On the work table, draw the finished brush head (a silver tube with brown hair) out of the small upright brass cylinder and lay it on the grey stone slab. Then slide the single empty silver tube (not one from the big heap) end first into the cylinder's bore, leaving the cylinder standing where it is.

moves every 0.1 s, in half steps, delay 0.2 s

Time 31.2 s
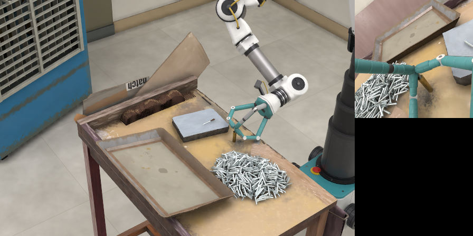C537 R543783608423520440485587547001t500495666i508505667m494503667e548727711

Rt500493502i503502501m495504501
Rm496503501
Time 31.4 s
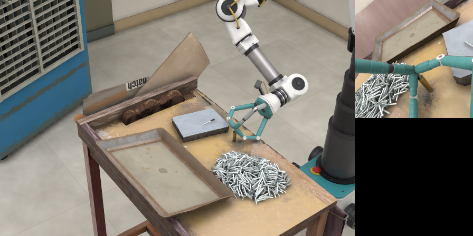C537 R543783608423520440485587547001t500494666i508504667m494503667e548727711

hold
R508486504t500496500i504503500m494504500
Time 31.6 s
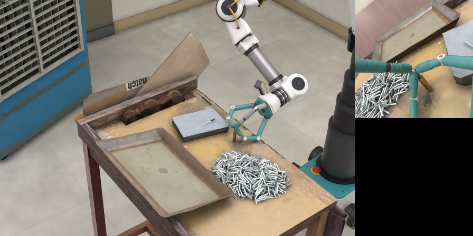C537 R543783607423520440485587547008t500489667i509505667m491505667e548727711

R516462511502500498500t500490500i509505500m488507500
R527438519506500490500t500486500i513507500m483511499e481468517
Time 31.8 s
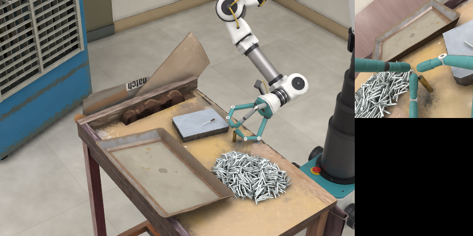C537 R543783608423520440486587547012t500487668i511506668m490506668e548727711

R537424526515500479500t500486502i513507502m488507502
R545422530523500471500m495503502
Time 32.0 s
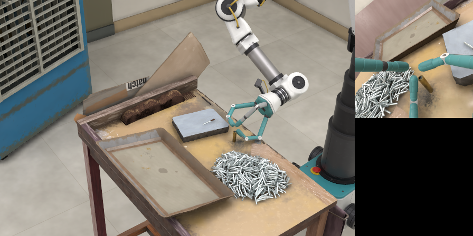C537 R544782608423520440486587548023t500482668i515509668m484509668e548726712

R547424534528500465500
R545432532526500467500m501499501
